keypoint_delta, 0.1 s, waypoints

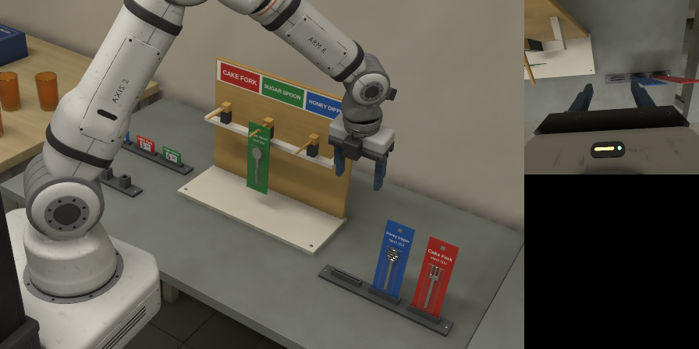R 221 693 1062, 11 98 16, 83 0 -55, 70. Camera 933, 3 55 83, 100 -5 0

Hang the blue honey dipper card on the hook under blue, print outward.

R558509449502501500502499500
